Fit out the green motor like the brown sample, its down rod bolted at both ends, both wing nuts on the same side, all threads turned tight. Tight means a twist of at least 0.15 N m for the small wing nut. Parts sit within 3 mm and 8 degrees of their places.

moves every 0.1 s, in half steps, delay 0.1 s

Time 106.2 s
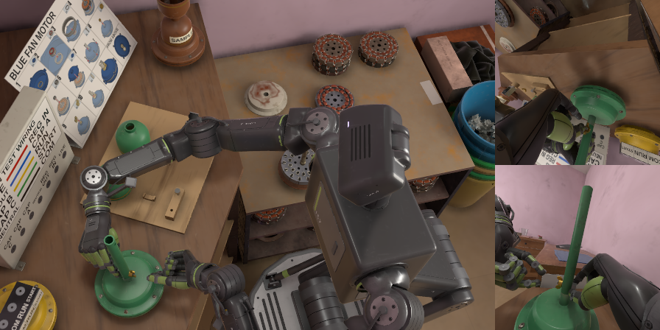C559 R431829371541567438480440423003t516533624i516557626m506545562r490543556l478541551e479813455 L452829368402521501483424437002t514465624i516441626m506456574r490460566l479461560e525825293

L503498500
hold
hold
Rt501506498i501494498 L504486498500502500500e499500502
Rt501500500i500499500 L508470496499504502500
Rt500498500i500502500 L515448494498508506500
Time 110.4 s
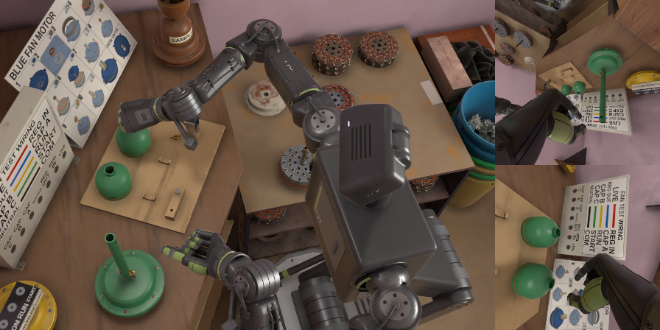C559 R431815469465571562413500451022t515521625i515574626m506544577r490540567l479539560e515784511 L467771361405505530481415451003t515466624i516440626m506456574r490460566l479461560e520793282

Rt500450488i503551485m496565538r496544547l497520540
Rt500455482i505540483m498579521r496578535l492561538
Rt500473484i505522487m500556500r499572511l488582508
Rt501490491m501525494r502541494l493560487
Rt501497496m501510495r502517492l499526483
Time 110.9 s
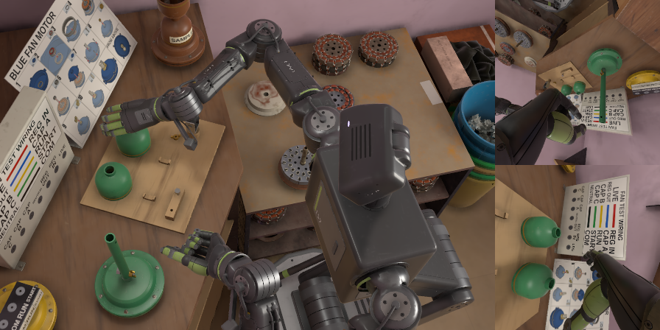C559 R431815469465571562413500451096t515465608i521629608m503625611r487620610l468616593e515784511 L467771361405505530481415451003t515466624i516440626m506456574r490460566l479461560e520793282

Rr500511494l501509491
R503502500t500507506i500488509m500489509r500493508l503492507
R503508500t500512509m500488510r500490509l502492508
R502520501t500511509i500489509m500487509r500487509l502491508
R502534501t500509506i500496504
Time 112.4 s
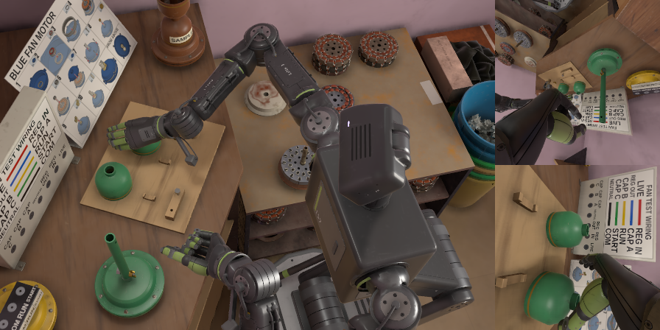C559 R430836470465571561413500451096t515481619i521613620m504613622r488614618l472609599e516788511 L467771361405505530481415451003t515466624i516440626m506456574r490460566l479461560e520793282

hold
R503494500
R503486500
R501476498
R501464498
R501456498
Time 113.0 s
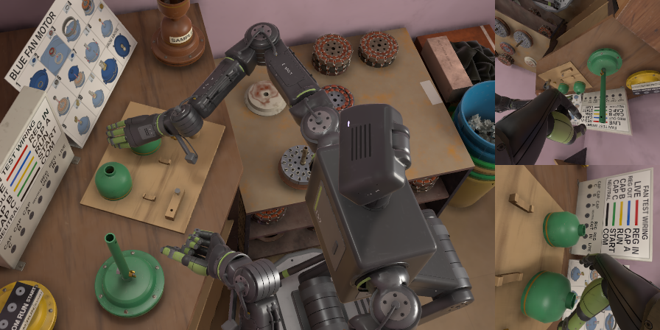C559 R430832470465571561413500451096t515481619i521613620m504613622r488614618l472610599e516787512 L467771361405505530481415451003t515466624i516440626m506456574r490460566l479461560e520793282

R501454498
R503462500
R503472500
R502484497
R502490497
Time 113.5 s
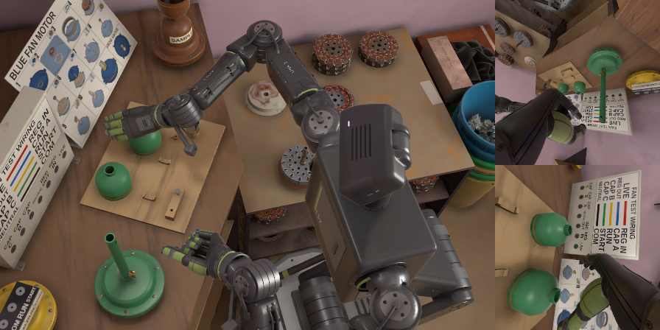C559 R430824470465571561413500451096t515481619i521613620m504613622r488614618l472610599e516786512 L467771361405505530481415451003t515466624i516440626m506456574r490460566l479461560e520793282

hold
hold
hold
R504506501
R509514502
R514526501
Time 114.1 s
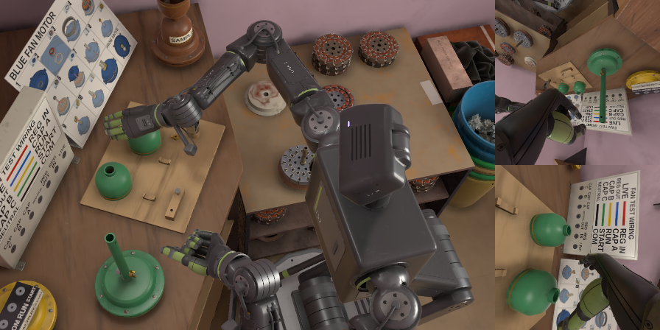C559 R431825470466571561413500451096t515481619i521613620m504613622r488614618l472610599e517786512 L467771361405505530481415450003t515466624i516440626m506456574r490460566l479461560e520793282

R519538502
R522542502
R522540504
R518530503
R512520501
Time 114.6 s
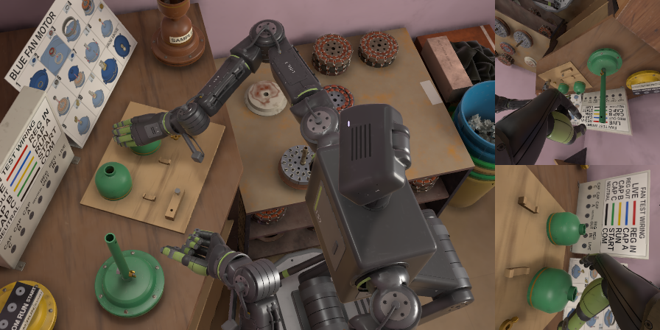C559 R435835471465571561413500451096t515481619i521613620m504613622r488614618l472610599e520786513 L467771361405505530481415451003t515466624i516440626m506456574r490460566l479461560e520793282

hold
hold
hold
hold
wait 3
R500502500
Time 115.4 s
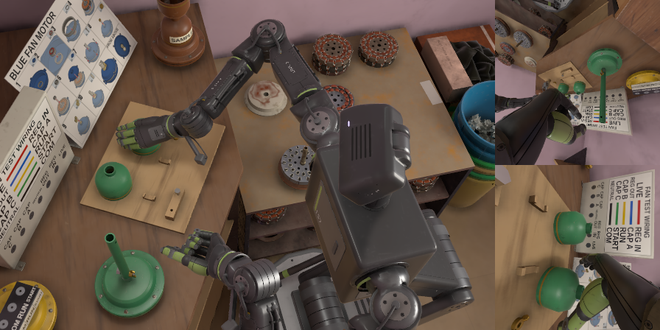C559 R436837471465571561413500451096t515481619i521613620m504613622r488614618l472610599e520787513 L467771361405505530481415451003t515466624i516440626m506456574r490460566l479461560e520793282

R499508502
R498518503
R497524508
R495528509502500501500
R494530508
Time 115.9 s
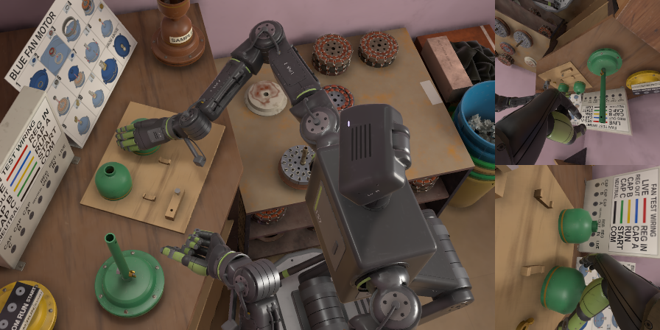C559 R435843473465571561413500451096t515481619i521613620m504613622r488614618l472610599e519788513 L467771361405505530481415451003t515466624i516440626m506456574r490460566l479461560e520793282

R495530509
R497526508
R498518506e496498499
R499510502
R500502500
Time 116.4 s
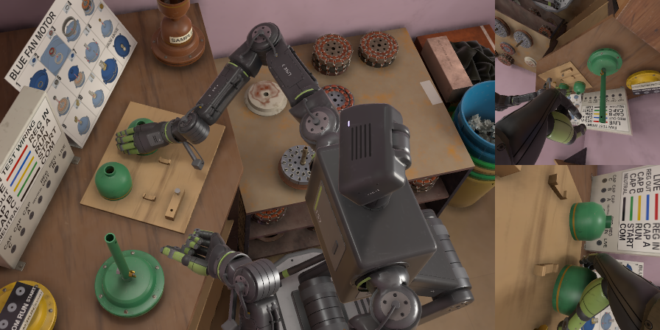C559 R433850475465571561413500451096t515481619i521613620m504613622r488614618l472610599e518788512 L467771361405504530481415450003t515466624i516440626m506456574r490460566l479461560e520793282

hold
hold
R502498501
R502500501
hold
R503500500
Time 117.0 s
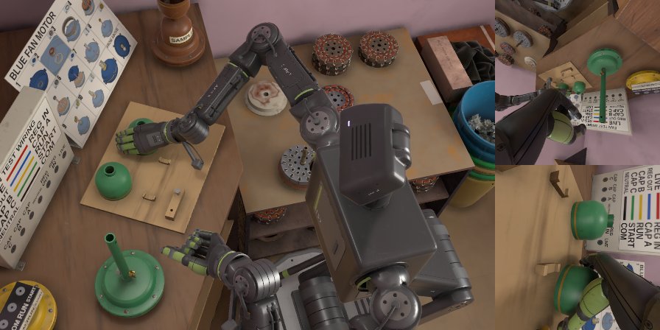C559 R433851475465571562413500451096t515481619i521613620m504613622r488614618l472610599e518789512 L467771361405505530481415451003t515466624i516440626m506456574r490460566l479461560e520793282

R503498500500498500500
hold
R503496500500500500500
hold
R501498498t500505503i500494504m500494504r500494504l500491505
Rt500512505i500488505m500488504r500487504l500486508
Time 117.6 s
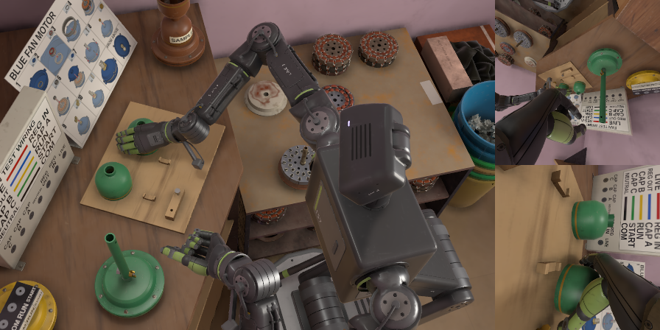C559 R433851476465571561413500450096t515481620i521612621m504612622r488613619l472607601e518789513 L467771361405505530481415451003t515466624i516440626m506456574r490460566l479461560e520793282

Rt500512505i500487505m500487503r500487503
Rt500510503i500489502m500488501r500489501l500495503
Rt500494498i500493501m500490500
Rt500502500i500497501m500501500r500496500l500502499
Rt500511502i500496501m500502500
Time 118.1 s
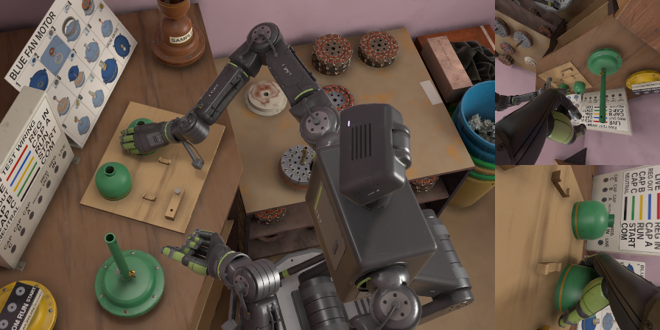C559 R433851476465571561413500450096t515487622i521598626m504597625r488597622l472594607e518789513 L467771361405505530481415451003t515466624i516440626m506456574r490460566l479461560e520793282

Rt500521504i500495501m500502500
Rt500516503i500493501m500497500
Rt500517503i500486501m500491500r500497500l500496502
Ri500484501r500496501
Ri500486501m500492500r500496501l500502499
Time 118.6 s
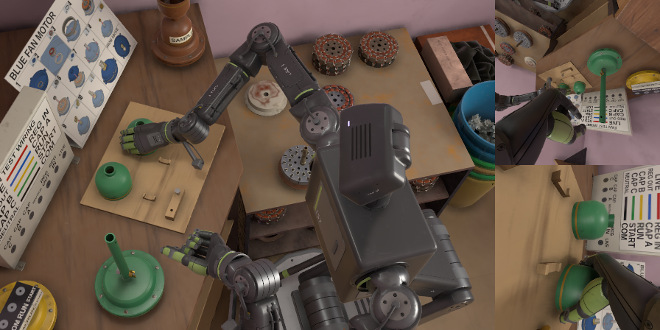C559 R433851476465571561413500450090t515493624i521598625m504598625r488596621l472593608e518789513 L467771361405505530481415451003t515466624i516440626m506456574r490460566l479461560e520793282

Rm500494500l500499500
R503494500
R503486500
R501474498
R502456497t497519503r500499500l500502499
